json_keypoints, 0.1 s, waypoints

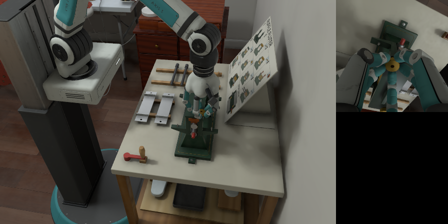R 550 -151 195, 0 0 -100, -85 53 0, 26, tips 0 -19 147, 19 -6 147, 12 18 147, -13 18 146, -19 -6 147. Base. Camera 614 -864 835, -18 72 -67, 98 20 -5
{"arm": {"points": [549.7, -150.5, 315.0, 569.0, -163.1, 195.0, 530.3, -138.9, 194.9], "thumb": [0.0, -19.1, 146.6], "index": [18.8, -6.0, 147.2], "middle": [12.4, 17.5, 147.1], "ring": [-12.8, 17.7, 146.5], "little": [-18.9, -6.3, 146.9]}, "base": [0.0, 0.0, 0.000]}

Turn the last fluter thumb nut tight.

{"arm": {"points": [549.8, -150.6, 314.1, 561.9, -159.6, 194.2, 537.4, -142.8, 194.1], "thumb": [0.0, -15.3, 145.0], "index": [12.3, -3.8, 144.6], "middle": [8.4, 11.5, 144.4], "ring": [-9.4, 13.2, 144.9], "little": [-12.6, -4.2, 144.3]}, "base": [0.4, 0.3, 0.000]}
